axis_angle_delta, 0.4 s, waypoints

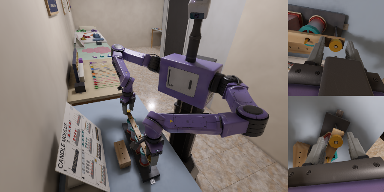R 366 -221 142, 0 0 -100, -100 -7 0, 50. L 534 110 142, 0 0 -100, 48 88 0, 50. Base. Camera 872 341 718, -65 -55 -52, -66 75 3

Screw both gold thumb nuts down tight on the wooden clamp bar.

right position: 0.0 0.0 0.9; rotation: -0.11 -0.15 0.98 0.4; gripper: 5.5
left position: 0.0 0.0 0.8; rotation: -0.27 0.06 0.96 0.2; gripper: 5.5
base: 0.0 0.0 0.0
